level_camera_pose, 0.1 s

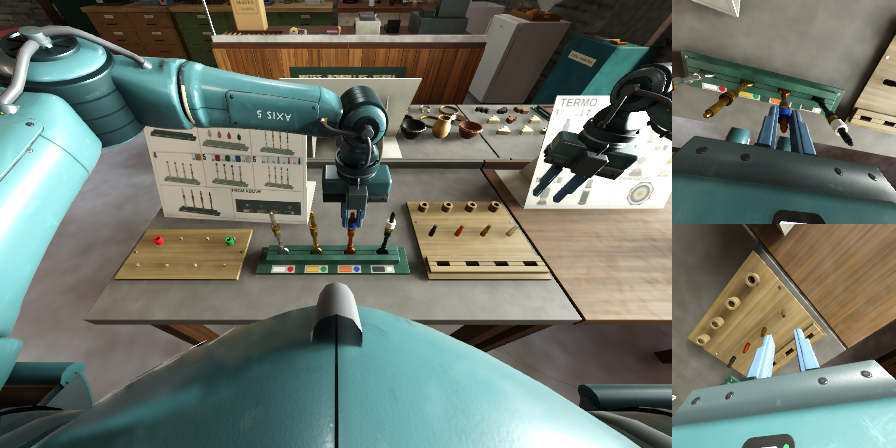R 468 333 369, 0 100 0, 86 0 -50, 28. L 33 345 300, 0 100 0, 100 0 0, 17. Base. Head 0 50. Camera 493, 0 77 64, 100 0 0
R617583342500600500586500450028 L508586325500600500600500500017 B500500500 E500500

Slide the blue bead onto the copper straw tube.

L508587325500600500600500501010
